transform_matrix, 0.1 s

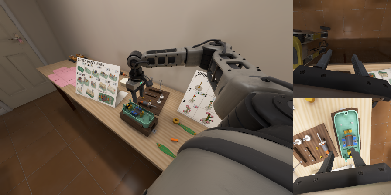R 446 -276 182, 0 0 -100, -30 95 0, 49. L 330 200 344, 0 0 -100, 100 0 0, 60. Base. Head -40 42. Camera 104 -53 547, 57 -47 -67, -64 -77 0
right matrix: -0.955 -0.298 0.003 0.446 -0.298 0.955 0.001 -0.276 -0.003 0.000 -1.000 0.182; gripper: 0.049
left matrix: 0.000 1.000 -0.001 0.330 1.000 0.000 0.000 0.200 0.000 -0.001 -1.000 0.344; gripper: 0.060
base: 0.000 0.000 0.000
head: -0.691 0.734

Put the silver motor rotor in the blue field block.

right matrix: -0.935 -0.355 0.003 0.478 -0.355 0.935 0.001 -0.320 -0.003 0.000 -1.000 0.167; gripper: 0.050
head: -0.689 0.734
